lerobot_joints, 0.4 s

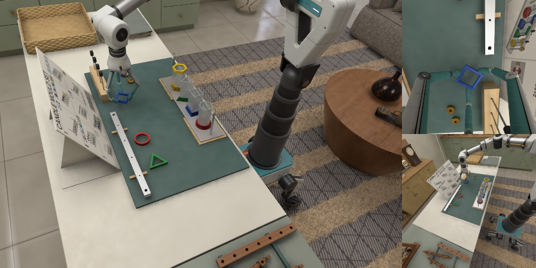R joints 89 33 -106 56 -82 74 -124, 679 -229 833, 0 0 -100, 83 -56 0, 50, tips 0 -28 198, 29 15 199, -30 16 199. Torso joints 353. Base. Camera 893 729 1664, -37 -58 -73, -89 44 10
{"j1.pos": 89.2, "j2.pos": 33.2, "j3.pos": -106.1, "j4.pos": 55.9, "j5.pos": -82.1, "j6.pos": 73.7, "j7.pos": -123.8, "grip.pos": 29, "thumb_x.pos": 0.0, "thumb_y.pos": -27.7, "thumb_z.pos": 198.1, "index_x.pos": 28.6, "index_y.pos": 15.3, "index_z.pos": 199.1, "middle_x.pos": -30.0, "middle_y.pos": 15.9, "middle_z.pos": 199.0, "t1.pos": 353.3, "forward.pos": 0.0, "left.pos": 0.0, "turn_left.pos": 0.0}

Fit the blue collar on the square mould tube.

{"j1.pos": 96.5, "j2.pos": 39.9, "j3.pos": -106.8, "j4.pos": 80.0, "j5.pos": -84.3, "j6.pos": 76.7, "j7.pos": -117.6, "grip.pos": 20, "thumb_x.pos": 0.0, "thumb_y.pos": -15.4, "thumb_z.pos": 195.2, "index_x.pos": 6.7, "index_y.pos": 4.4, "index_z.pos": 193.1, "middle_x.pos": -8.5, "middle_y.pos": 5.4, "middle_z.pos": 193.6, "t1.pos": 354.7, "forward.pos": 0.1, "left.pos": 0.0, "turn_left.pos": 0.0}
